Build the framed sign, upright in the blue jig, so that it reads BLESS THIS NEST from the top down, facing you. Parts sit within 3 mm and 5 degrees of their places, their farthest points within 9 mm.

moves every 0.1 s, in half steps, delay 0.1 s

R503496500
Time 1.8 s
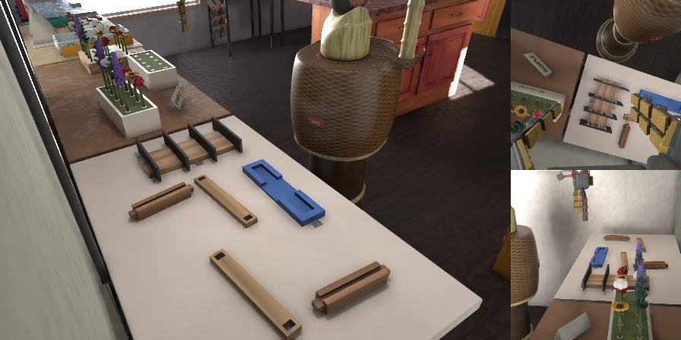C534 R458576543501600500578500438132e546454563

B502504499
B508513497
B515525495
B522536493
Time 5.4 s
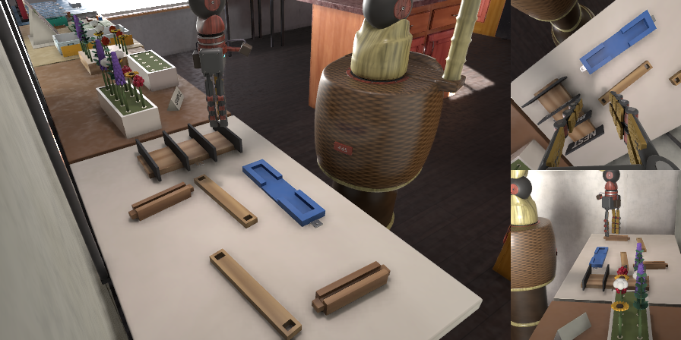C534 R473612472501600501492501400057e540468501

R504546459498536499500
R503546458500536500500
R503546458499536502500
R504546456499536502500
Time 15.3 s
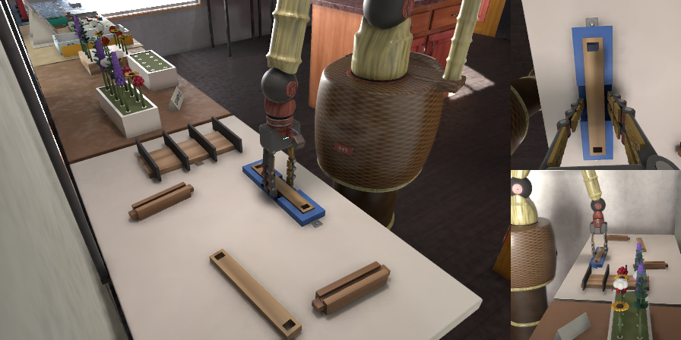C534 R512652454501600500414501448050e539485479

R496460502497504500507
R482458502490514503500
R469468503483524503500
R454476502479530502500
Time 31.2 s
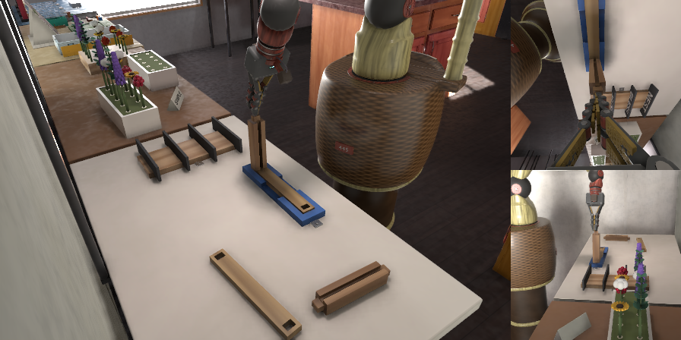C534 R497607480478591535414499449000e552455492

hold
hold
hold
R505528513
R506520512
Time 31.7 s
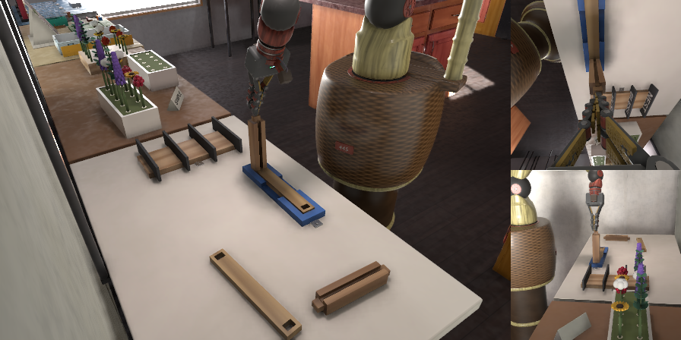C534 R497607480478591535414499449000e553455492

R505508511
R504494505504500498540
R508476496503496500540
R515464482502488504540
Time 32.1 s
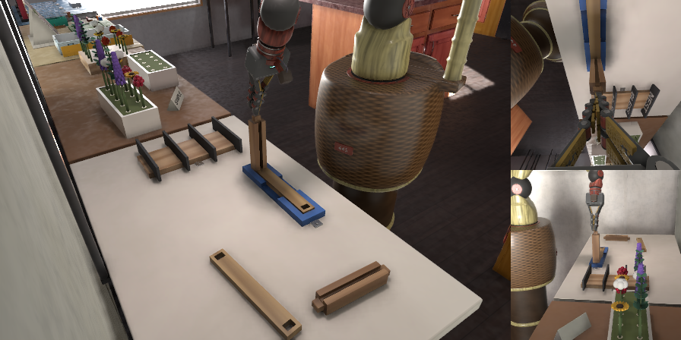C534 R497606480479591536414501448000e555454493

R534480455503478507540
R548506428503470510540
R552524412504466512540
R552528409502464511539
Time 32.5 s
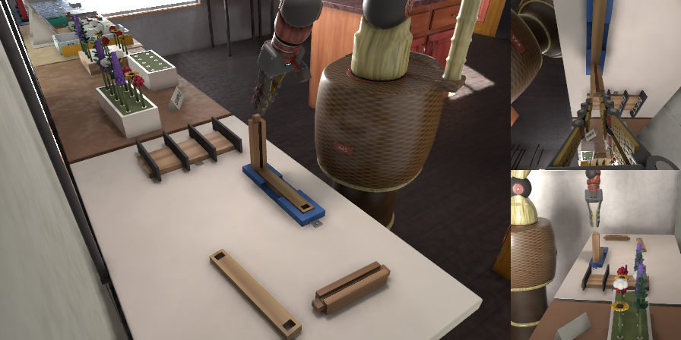C534 R505604469467588533425497434023e562454486

R552530412501464508500
R550530415500464510500
R551530416500464510500
R553528415500464510500
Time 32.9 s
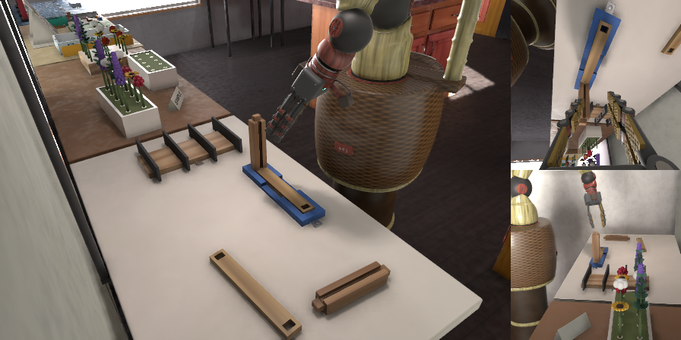C534 R516611449451584524446493416057e569459472

R551528414502464511500
R550530415502462511500
R549530412501462508500
R551530414501464508500
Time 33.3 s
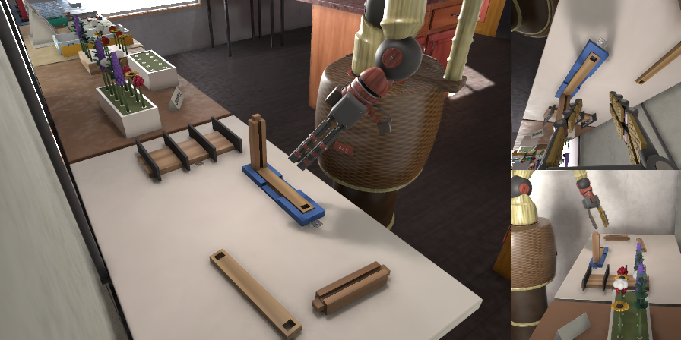C534 R527618429439579511472492404057e578467459

R550528415500464510500
R550528415500464510500
R551530414500462510500
R551530414502462511500
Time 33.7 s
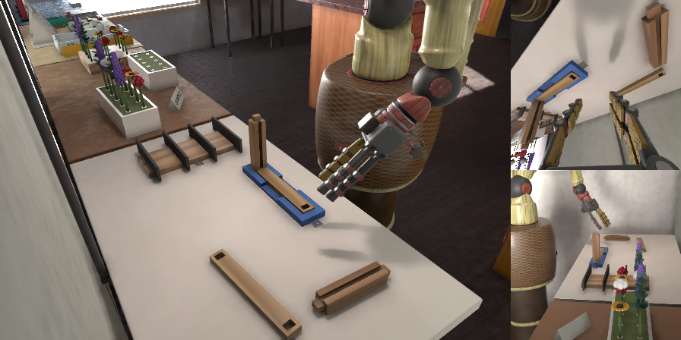C534 R538625410433574495499493400057e588476447

R550528415502464511500
R550528415500464510500
R547528416500464510500
R545528422501466508500
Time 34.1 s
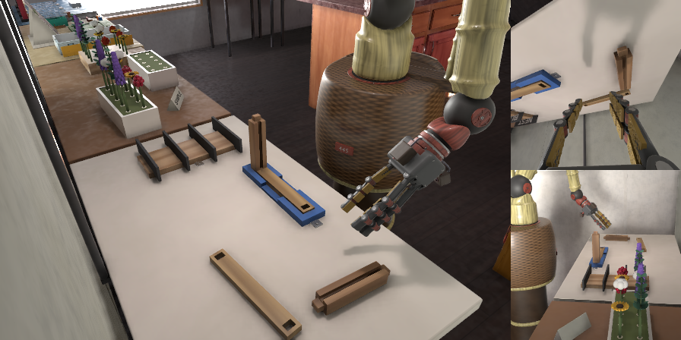C534 R550632391430568478527496404057e596487439

R536526438501470508500
R524524456501478506500
R511520478500486503500
R502512494
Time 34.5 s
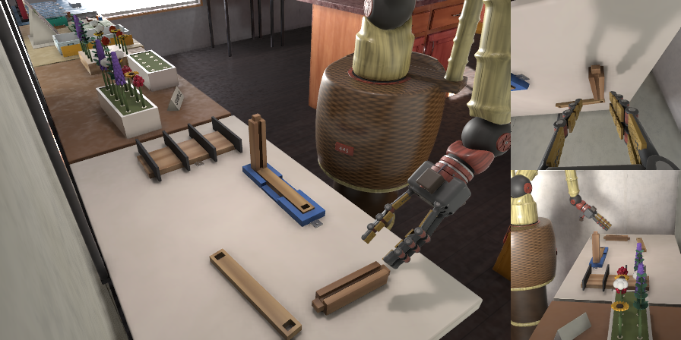C534 R557638378432565466545500410057e600494434

R499504502
hold
hold
hold
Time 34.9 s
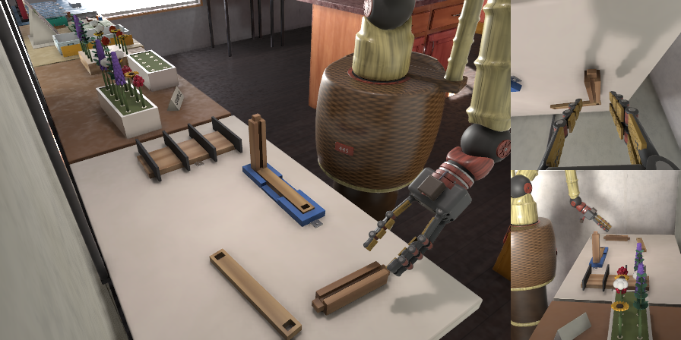C534 R557640378432565465546500411057e600495433

hold
hold
R498496503
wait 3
R497512505
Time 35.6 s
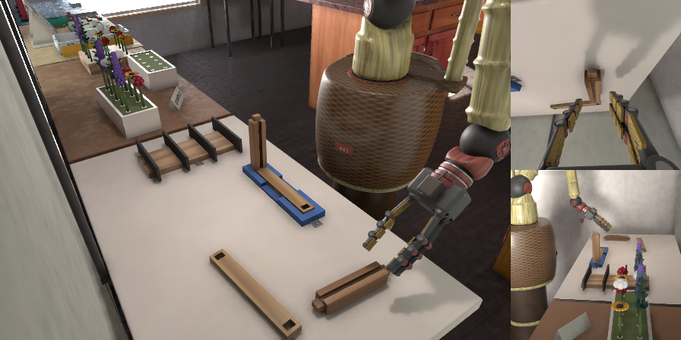C534 R557640378432565465546500411057e600495433

R495528507
R495538507
R495540507500498503500
R497536505
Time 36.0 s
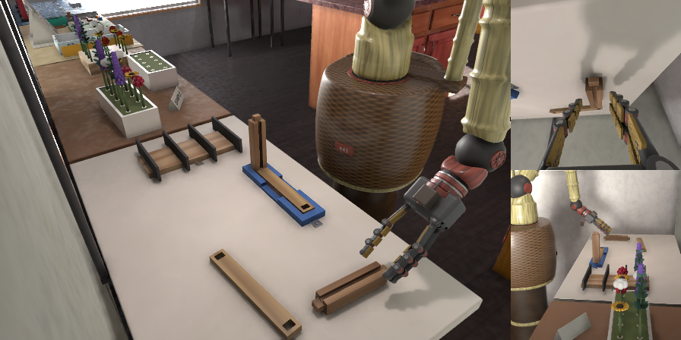C534 R556648378432564465546501411057e600502429

R499526504
R499512504498500499500
R500502503
hold
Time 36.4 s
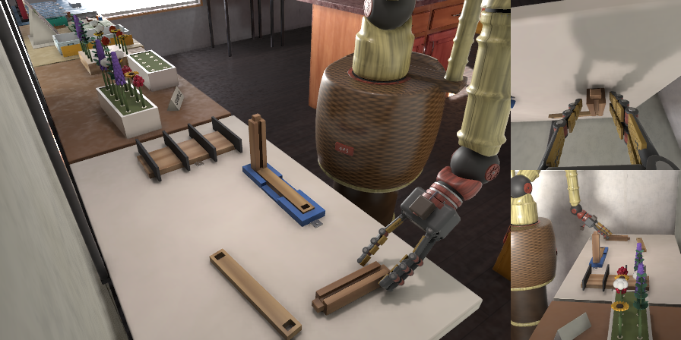C534 R556652379432564464546500411057e600506427

R500496503500500500460
R500496503500500500460
R500496503500500500460
hold
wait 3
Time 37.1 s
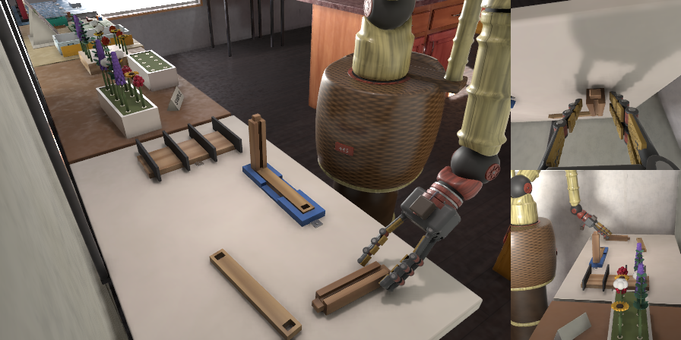C534 R556652379432564465546500411057e600506427

R499496502500500500460
R499496502500500500460
R500496503500500500460
hold
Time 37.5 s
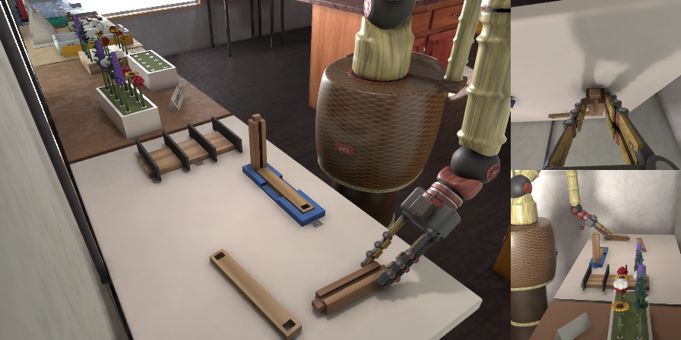C534 R556652379432564465546500411036e600505427

hold
hold
hold
R498478503
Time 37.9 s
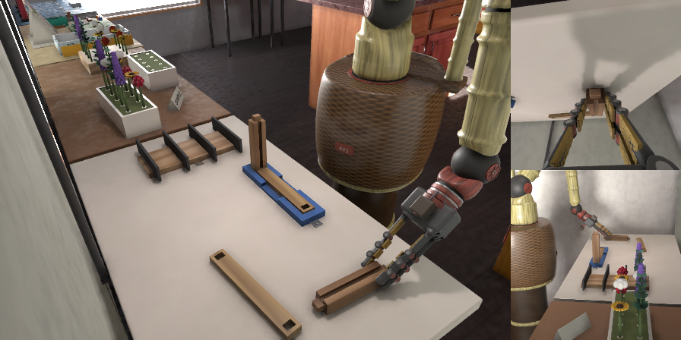C534 R556652379432564465546501411035e600505427

R498460503500502497500
R495450511496510488500
R491454520493516478500
R486456527491520471500
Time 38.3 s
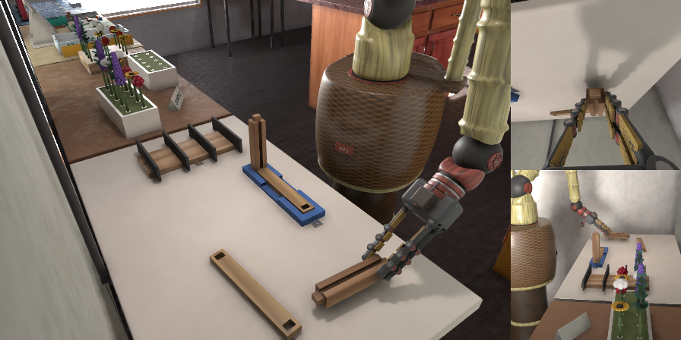C534 R555645380435568467542496409035e597495433

R481462533492522470500
R478464538492522470500
R478466538492522470500
R478466538492522470500
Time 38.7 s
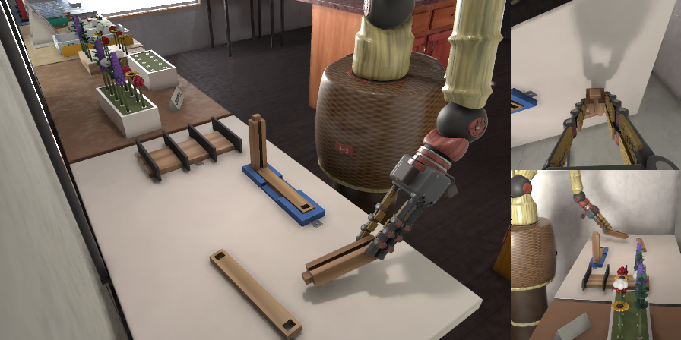C534 R551637387447580471525482405035e587481443

R478468538493522471500
R480468539493522471500
R480468539491522471500
R480468539491522471500
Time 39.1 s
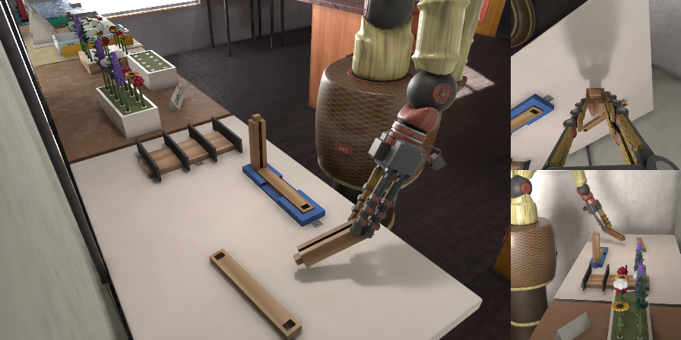C534 R547631395461588474504473404035e578471455

R480468539492522470500
R479468537492522470500
R479470537491520471500
R484476530493516478500
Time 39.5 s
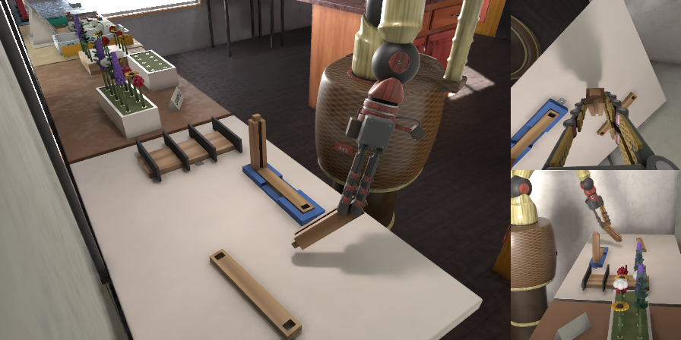C534 R543624402478594473481468407035e570464466

R489482522496512485500
R494492515499508492500
hold
R500498507501500498500
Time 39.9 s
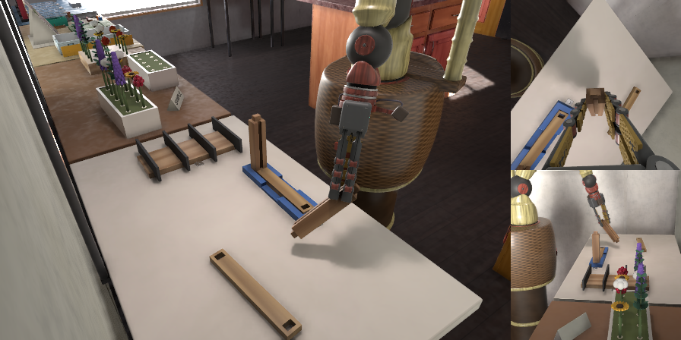C534 R540621406485595471470468410035e567461468

hold
hold
hold
R500498503500500500500
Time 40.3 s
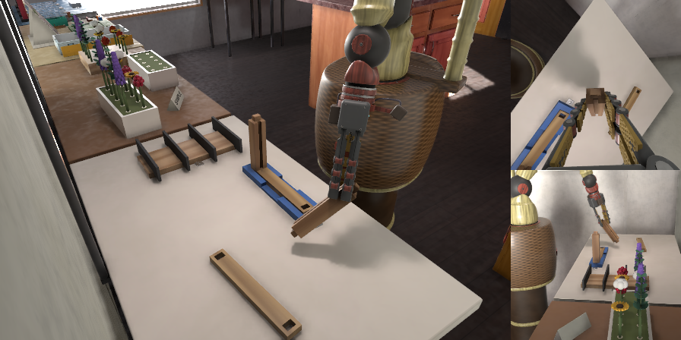C534 R540621406486595471470468410035e567460468

R500498503
R500498507498502499500
R496492512496506495500
R491486520492510490500
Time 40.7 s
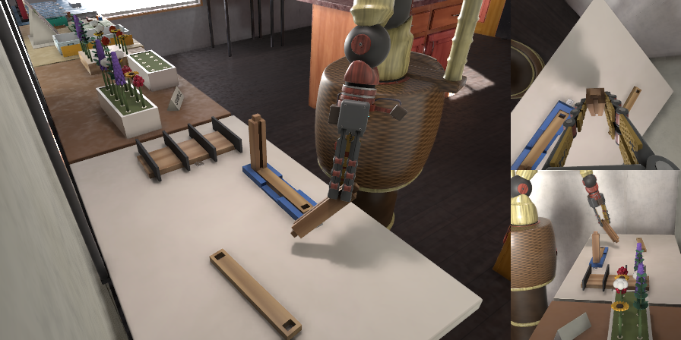C534 R540621406486595471469468410035e566460469

R488482528488512482500
R484480533486516478500
R482478536487518476500
R481476538488520475500
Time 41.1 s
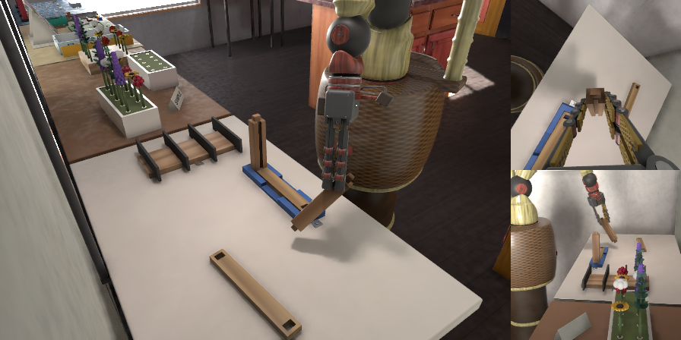C534 R537617412496593464455466417035e561457477

R481478538490520473500
R479480537490520473500
R480484539491518471500
R480484539492518470500e463506528
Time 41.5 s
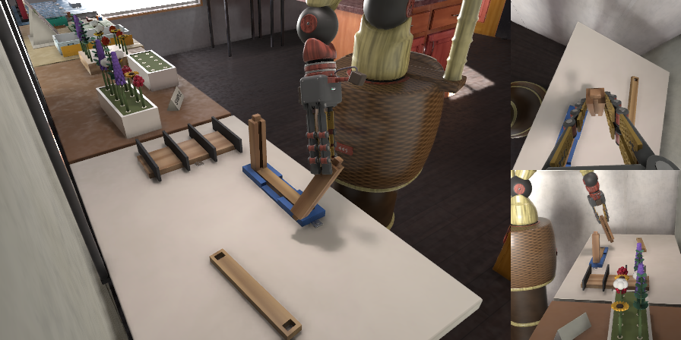C534 R533612419509589456437471428035e554456485

R478488541493518471500e461510524
R478492541495518472500e456512521
R478496541496516471500e450516516
R480500539498514472500
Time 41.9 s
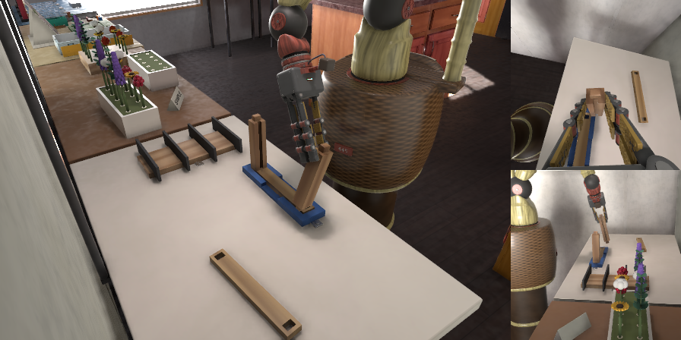C534 R528610428522583449422483439035e546458491

R483502532499512477500
R487504525498510482500
R493508517499508484500
R496510512501506488500
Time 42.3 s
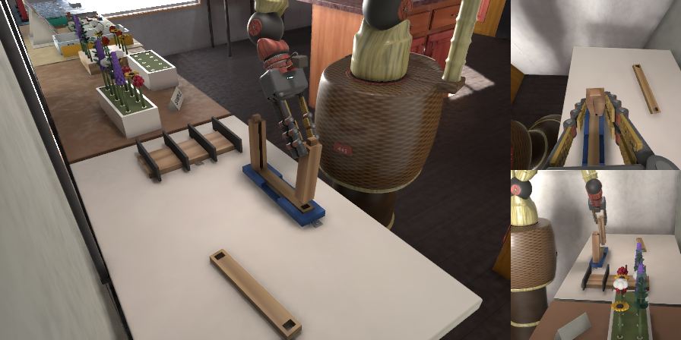C534 R525612434531578446416496446035e537461493

R498510506502504494500
R500508503
hold
hold
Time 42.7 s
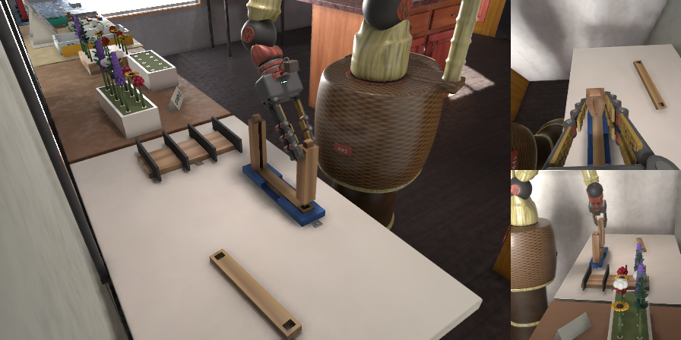C534 R524614435533577446414501448035e534463492

hold
R502498501498500499500
hold
R500500500
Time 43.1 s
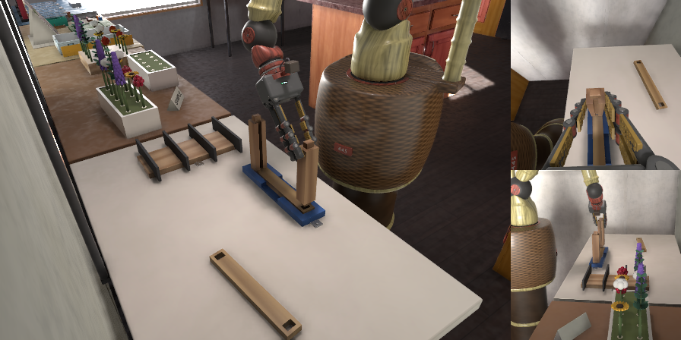C534 R524614435534577445414501448035e534464492

R499502502
R500504503
R502506501
R502508501
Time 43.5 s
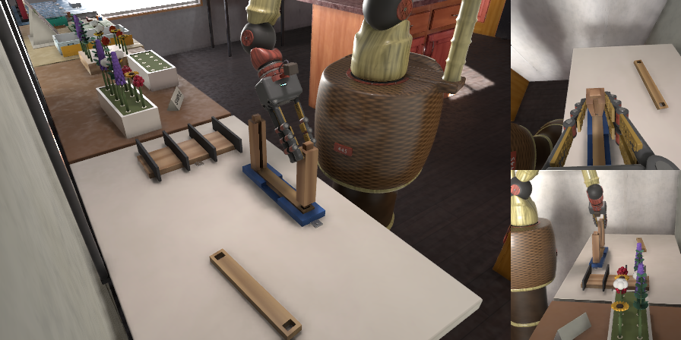C534 R524616435534577445414501448035e532465491

R502508501
R503512502
R504516501
R503514500
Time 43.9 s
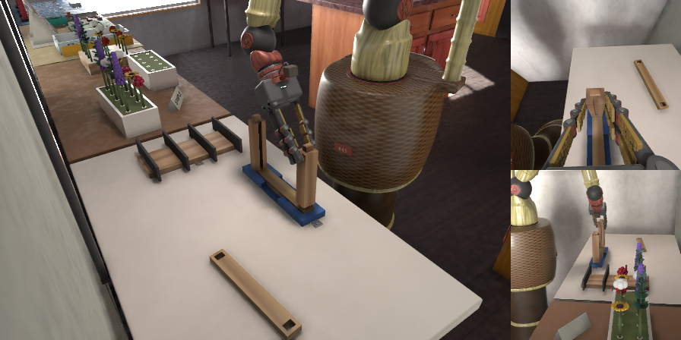C534 R524617435534576444414500448036e531466491

hold
hold
R504506501
hold
R504502501
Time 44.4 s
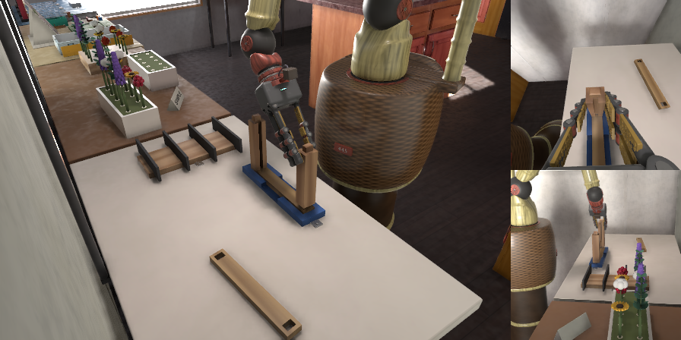C534 R524618435534576444414501448035e530466490

R502500501502500501515
hold
hold
hold
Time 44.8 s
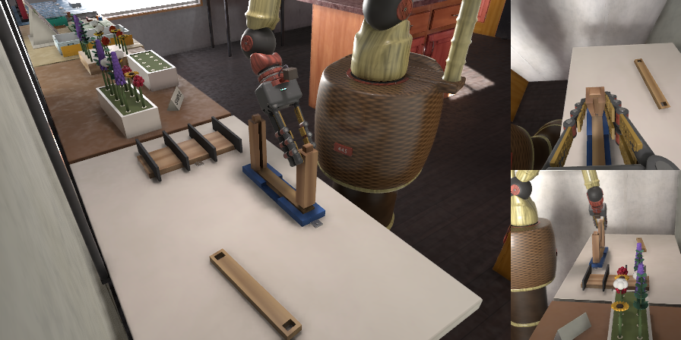C534 R524618435534576445414501448038e531466490

hold
hold
hold
R502496501
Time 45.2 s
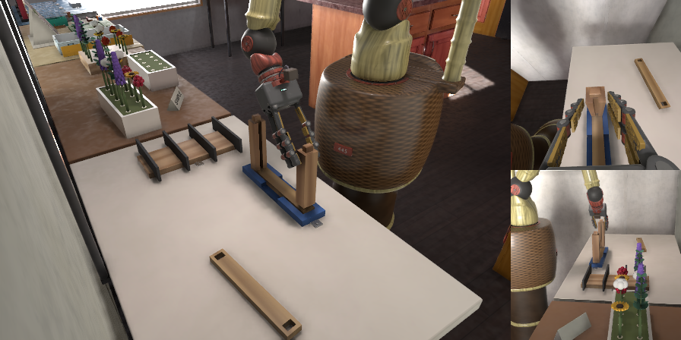C534 R524618435534577445414501448050e531466490

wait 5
R504498501
hold
hold
hold
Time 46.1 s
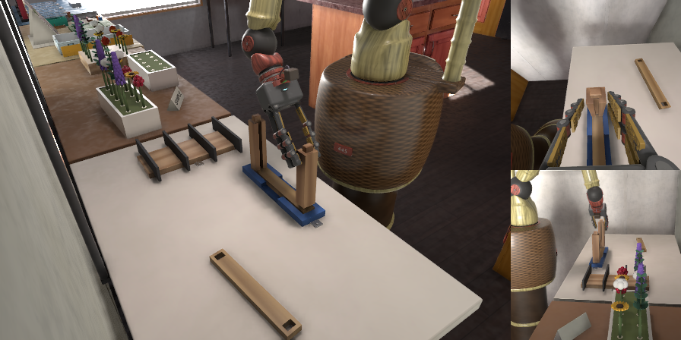C534 R524618434534577445414501448050e531466490

R505484496505500503500
R510468490513500506500
R517452483518500510500
R519444479521500512460
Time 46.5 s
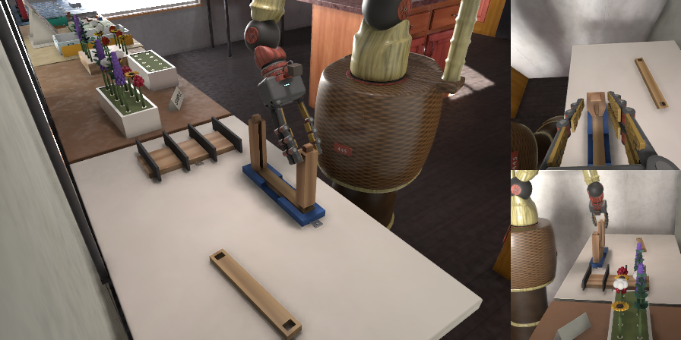C534 R526612432530582451414501449050e541460491

R517450483518500513460
R512460486515500510460
R510472492511500505500
R505478496508500503500
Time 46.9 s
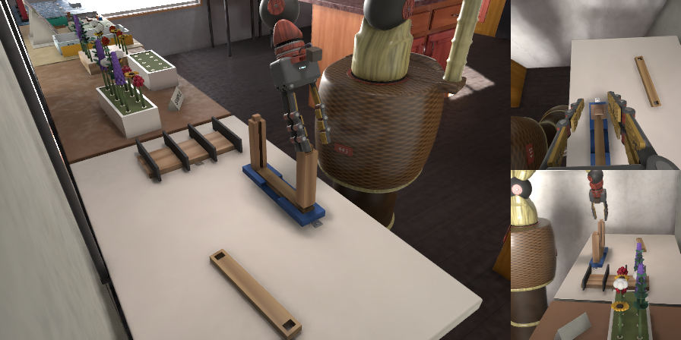C534 R529604429523589462414501449047e555454493

R503486500503500502460
R500492503502500501460
R502498504
hold
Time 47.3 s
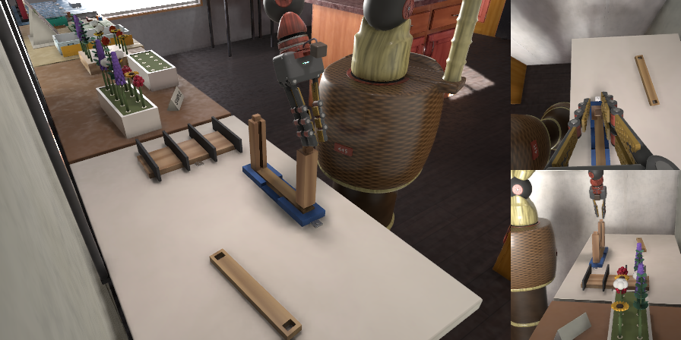C534 R529602428522591464414501449014e557453494

R500498503
hold
hold
hold
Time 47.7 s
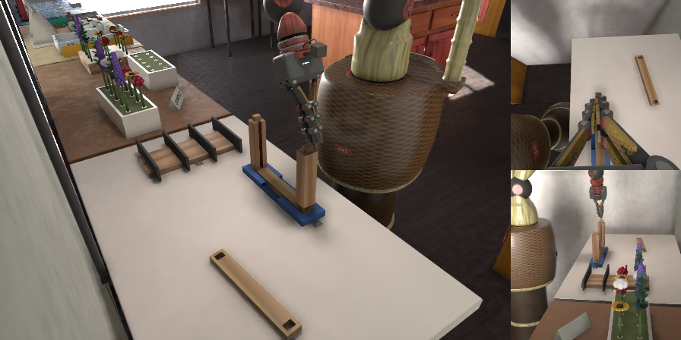C534 R529603428522590464414501449000e557453494

hold
R499502504
R498506506
R499510504
R500510503
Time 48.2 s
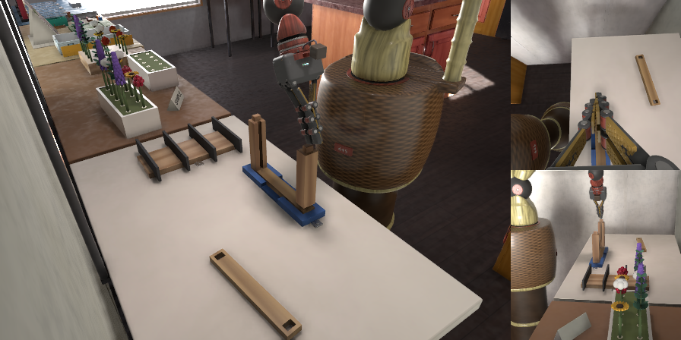C534 R529604429522590464414501449000e556453493

R502514504
R505522503
R506528502
R509532501
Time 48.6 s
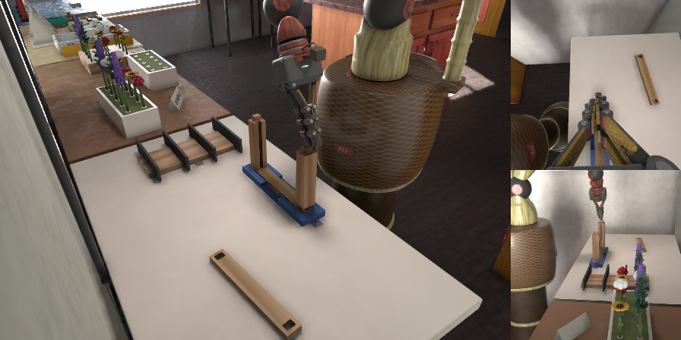C534 R529605429521591463414500449000e555454492

R510536502
R510542502
R510542502
R511538505
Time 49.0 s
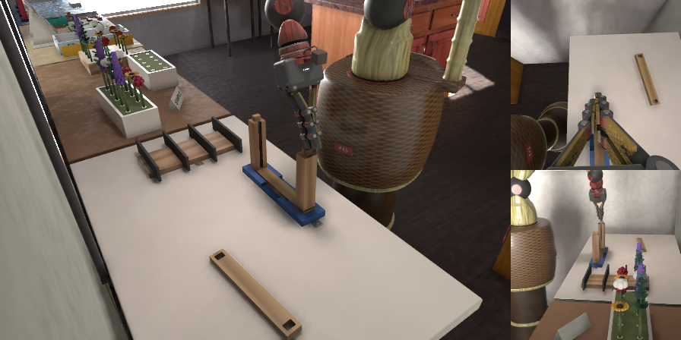C534 R529607429521591463414499449000e554455490

R511534505
hold
hold
hold
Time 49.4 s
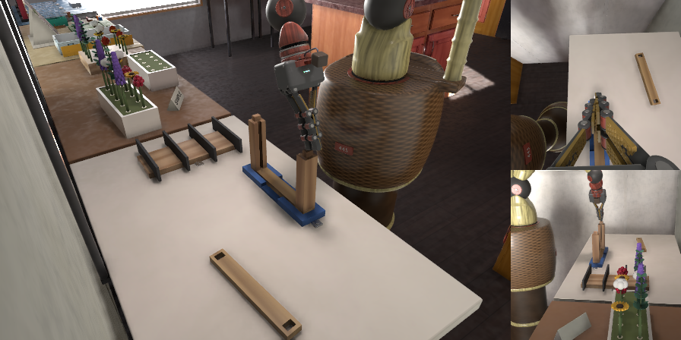C534 R529607429520591463414498449000e554455490

R507522505
R504508505
R502492504
R495476507500500497529
R471470521502500501500
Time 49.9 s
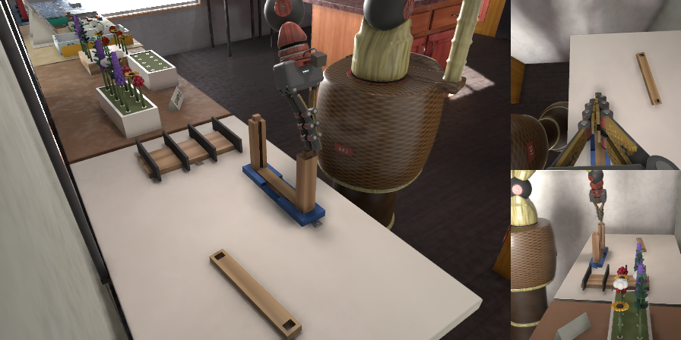C534 R529606429522591464414501449000e555454492

R444476539505500503500
R420498549508500503500
R406516551508500503500
R402526553509500504500
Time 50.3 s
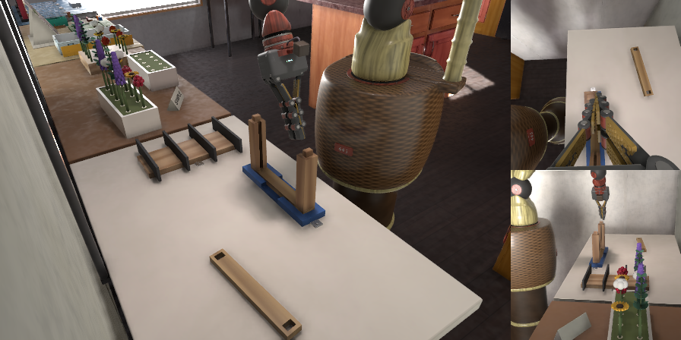C534 R516604437520592467414501449003e549455495

R404526553510500507500
R406524554510500507500
R406524554510500507500
R406524554510500507500
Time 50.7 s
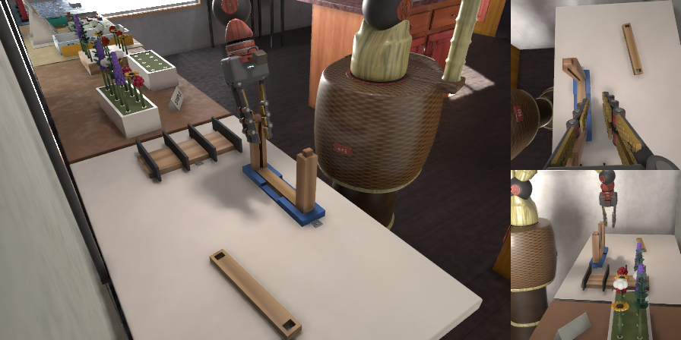C534 R494610448518595473414501449029e536461496

R407526552510500507500
R407526552509500509500
R406526551510500510500
R406524551511500508500
